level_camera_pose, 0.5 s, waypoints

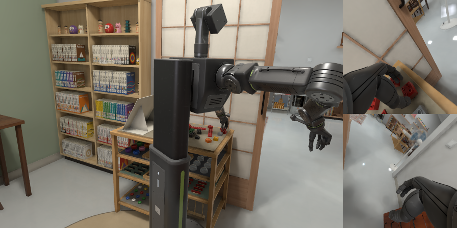R 649 379 912, 0 100 0, 91 0 41, 41, tips 13 12 105, 20 66 106, 5 66 105, -8 34 55, -18 33 50. L 416 523 1603, 0 100 0, -62 0 -79, 41, tips 12 -12 104, 20 -66 105, 5 -66 105, -8 -34 55, -18 -33 50. Base. Camera 578, 1 25 97, 100 -3 0
R662595478500600500591500541041t500500500i500500500m500500500r500500500l500500500 L604631651500600500438500421041t500500500i500500500m500500500r500500500l500500500 B500500500

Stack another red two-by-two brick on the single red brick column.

R662595478500600500591500541042r500500499 L604637651500600500438500421041
